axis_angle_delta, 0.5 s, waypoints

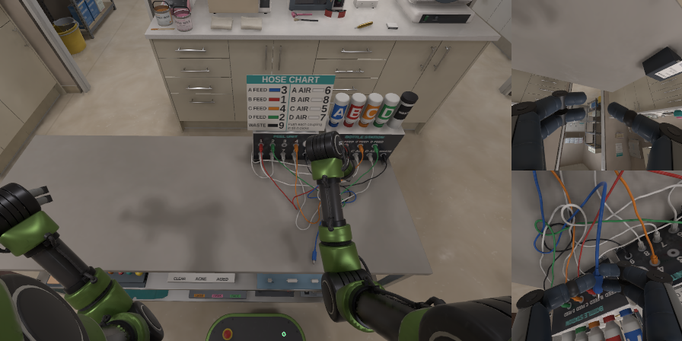R 590 -251 984, 49 -8 -87, 48 85 20, 4, tips 0 -10 126, 12 11 130, -12 12 131. L 412 583 1108, 61 32 -72, -41 91 5, 27, tips 0 23 129, 12 -21 130, -12 -21 130. Base. Head 0 54. Camera 106 1 1665, 58 0 -81, 0 -100 0

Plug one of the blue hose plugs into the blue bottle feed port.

right position: 7.6 -3.6 -1.9; rotation: -0.11 0.66 0.74 38.9; gripper: 0.0; thumb: 0.0 1.5 -1.1; index: 0.0 -1.4 -0.8; middle: 0.0 -1.6 -0.9
left position: 0.1 0.0 0.0; gripper: 2.7; thumb: 0.0 0.0 0.0; index: 0.0 -0.1 0.0; middle: 0.0 0.0 0.0
base: 0.0 0.0 0.0
head: 0.2 0.0
